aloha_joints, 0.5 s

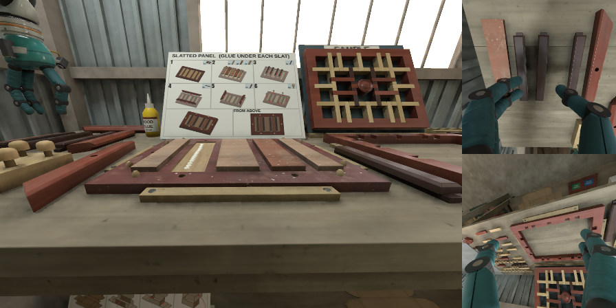R joints 125 117 -59 134 108 -102 -42, 370 -371 202, 29 -17 -94, 2 99 -17, 126, tips 0 -75 146, 12 74 147, -12 74 147. L joints 124 109 -95 84 -76 91 -77, 457 567 91, 0 1 -100, 21 -98 -1, 53, tips 0 35 145, 12 -34 147, -12 -34 147. Torso joints 348. Base. Head 14 17. Camera 181 23 94, 93 23 -30, 25 -97 0
[2.172, 1.905, -1.655, 1.465, -1.322, 1.591, -1.352, 0.42, 0.000, 0.035, 0.145, 0.012, -0.034, 0.147, -0.012, -0.034, 0.147, 2.182, 2.035, -1.024, 2.336, 1.877, -1.781, -0.738, 1.00, 0.000, -0.075, 0.146, 0.012, 0.074, 0.147, -0.012, 0.074, 0.147, 0.348, 0.000, 0.000, 0.000, 0.248, 0.300]

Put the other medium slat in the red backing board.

[2.057, 1.813, -1.659, 1.022, -1.287, 1.572, -1.665, 0.42, 0.000, 0.036, 0.145, 0.012, -0.034, 0.147, -0.012, -0.034, 0.147, 2.182, 2.036, -1.024, 2.336, 1.877, -1.781, -0.738, 1.00, 0.000, -0.075, 0.146, 0.012, 0.074, 0.147, -0.012, 0.074, 0.147, 0.348, 0.000, 0.000, 0.000, 0.249, 0.300]
